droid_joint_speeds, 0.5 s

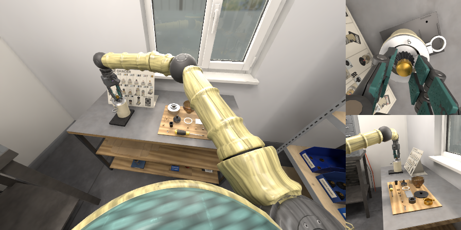R joints 103 0 75 58 -72 -85 -154, 882 185 198, 0 0 -100, -48 87 0, 31. Torso joints 614. Camera 131 -22 665, 69 -18 -70, -26 -97 0

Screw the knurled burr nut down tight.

[0.00, 0.00, 0.00, 0.00, 0.01, 0.00, -0.01, 0.72, 0.000]
